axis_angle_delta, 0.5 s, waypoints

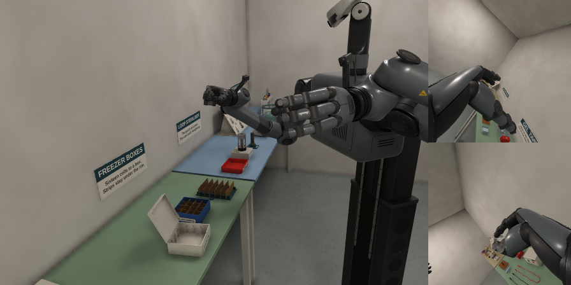R 474 -157 572, 28 96 -4, 91 -25 32, 1, tips 17 34 124, 25 59 125, 6 44 75, -13 40 67. L 485 351 634, 94 -31 -17, -34 -91 -24, 96, tips 17 13 122, 29 -106 123, 6 -107 125, -18 -107 121. Camera 711 795 757, -21 -92 -33, -97 25 -7

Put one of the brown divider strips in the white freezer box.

right position: 2.7 -4.1 -1.1; rotation: 0.86 0.52 0.03 34.7; gripper: 0.2; thumb: 0.0 -0.1 0.0; index: 0.0 0.0 0.0; middle: 0.0 -0.1 0.0; ring: 0.0 0.0 0.1
left position: 0.0 0.0 0.0; rotation: 0.00 0.01 1.00 0.4
